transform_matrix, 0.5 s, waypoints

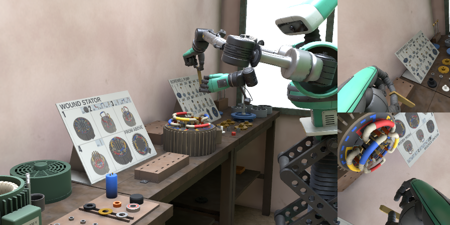R 484 -118 1027, 62 -78 -8, 75 61 -24, 13, tips 17 27 106, 17 67 108, 6 44 74, -10 40 66, -22 39 60. L 522 -128 1094, -7 -33 -94, -66 72 -21, 0, tips 17 -37 106, 20 -52 108, 7 -44 65, -10 -43 57, -22 -41 52. Base. Camera 260 1711 1250, 21 -96 -18, -98 -21 1
right matrix: -0.234 0.753 0.615 0.484 -0.089 0.613 -0.785 -0.118 -0.968 -0.238 -0.077 1.027; gripper: 0.013; thumb: 0.017 0.027 0.106; index: 0.017 0.067 0.108; middle: 0.006 0.044 0.074; ring: -0.010 0.040 0.066; little: -0.022 0.039 0.060
left matrix: -0.750 -0.658 -0.068 0.522 -0.604 0.724 -0.334 -0.128 0.269 -0.210 -0.940 1.094; gripper: 0.000; thumb: 0.017 -0.037 0.106; index: 0.020 -0.052 0.108; middle: 0.007 -0.044 0.065; ring: -0.010 -0.043 0.057; little: -0.022 -0.041 0.052
base: 0.000 0.000 0.000

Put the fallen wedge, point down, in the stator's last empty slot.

right matrix: -0.237 0.760 0.606 0.481 -0.043 0.615 -0.788 -0.121 -0.971 -0.213 -0.113 1.029; little: -0.021 0.039 0.060
left matrix: -0.583 -0.808 0.083 0.567 -0.810 0.569 -0.143 -0.086 0.069 -0.151 -0.986 1.092; thumb: 0.019 -0.040 0.104; index: 0.020 -0.049 0.105; middle: 0.006 -0.044 0.065; little: -0.021 -0.041 0.052
